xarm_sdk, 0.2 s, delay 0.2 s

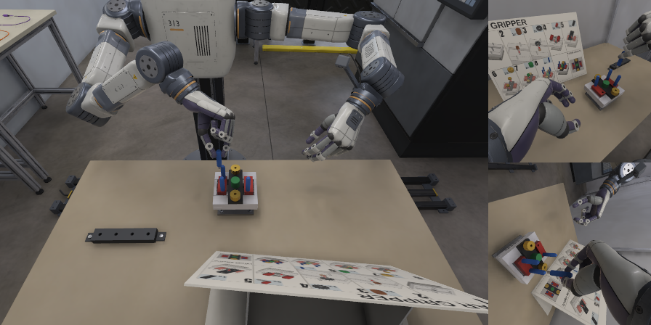R 582 108 201, 60 6 -80, -11 99 -1, 1, tips 15 34 124, 16 56 125, 7 45 63, -10 43 56, -22 42 51. L 529 334 166, -15 -56 -82, -97 25 0, 32, tips 15 -23 124, 24 -71 125, 6 -71 125, -10 -40 66, -21 -39 59. Camera 980 152 607, -67 2 -74, 2 100 1
right.set_servo_cartesian([581.5, 107.9, 201.3, -179.3, 36.8, -173.5])
right.set_gripper_position(9)
right.move_thumb(14.9, 34.4, 123.9)
right.move_index(16.0, 56.0, 125.4)
right.move_middle(6.8, 44.7, 62.7)
right.move_ring(-9.9, 42.8, 55.8)
right.move_little(-21.8, 41.6, 50.8)
left.set_servo_cartesian([529.1, 334.2, 165.5, 179.8, -35.1, -104.6])
left.set_gripper_position(287)
left.move_thumb(15.4, -23.2, 124.3)
left.move_index(24.2, -70.5, 125.3)
left.move_middle(6.2, -70.8, 125.2)
left.move_ring(-9.6, -40.0, 66.1)
left.move_little(-21.4, -39.2, 59.2)

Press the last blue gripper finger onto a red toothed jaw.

right.set_servo_cartesian([558.2, 174.9, 155.7, -179.8, 37.0, -160.5])
right.set_gripper_position(0)
right.move_thumb(16.9, 46.9, 119.5)
right.move_index(18.0, 42.8, 120.5)
right.move_ring(-10.0, 43.0, 55.6)
right.move_little(-21.4, 41.6, 50.8)
left.move_thumb(15.5, -22.9, 124.3)
left.move_index(24.3, -71.3, 125.3)
left.move_middle(6.2, -70.7, 125.2)
left.move_little(-21.2, -39.2, 58.7)
